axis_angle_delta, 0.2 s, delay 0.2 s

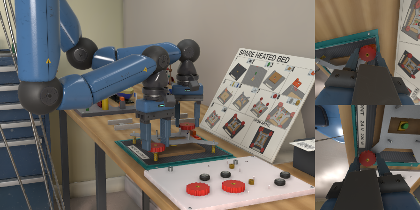R 366 -141 42, 0 0 -100, 97 23 0, 50. L 543 34 43, 0 0 -100, 92 -39 0, 50. Base. Camera -97 -1289 405, 37 91 -20, 93 -38 0

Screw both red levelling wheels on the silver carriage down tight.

right position: 0.0 0.0 -0.1; rotation: 0.00 0.00 -1.00 48.4; gripper: 4.0
left position: 0.0 0.0 0.0; rotation: 0.00 0.00 -1.00 48.4; gripper: 4.0
base: 0.0 0.0 0.0
